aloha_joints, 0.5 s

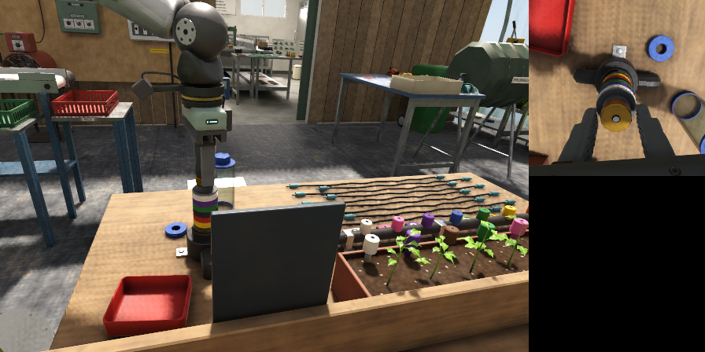R joints 5 58 -34 61 30 69 134, 667 -244 168, 0 -1 -100, -17 98 -1, 38. Torso joints 523. Camera 638 -741 397, 24 87 -42, 97 -24 6
[0.091, 1.010, -0.586, 1.060, 0.519, 1.205, 2.335, 0.34, 0.523]

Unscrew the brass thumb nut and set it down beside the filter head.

[0.083, 1.017, -0.612, 1.057, 0.545, 1.214, 2.480, 0.35, 0.523]
